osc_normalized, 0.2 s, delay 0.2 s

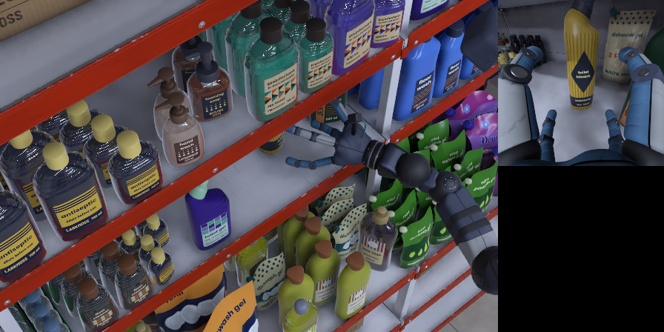R 605 52 1252, 92 38 -3, 25 -66 -71, 146, tips 0 -81 147, 80 0 147, 0 81 147, -81 0 147. Base. Camera -199 760 2628, 47 -33 -82, -61 -79 -4

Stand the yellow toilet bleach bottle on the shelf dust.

[0.138, 0.062, -0.003, 0.003, -0.006, 0.016, -0.77, 0.000, 0.030, 0.010, -0.061, 0.000, 0.011, 0.000, -0.051, 0.008, 0.044, 0.000, 0.008, 0.000, 0.000, 0.000]
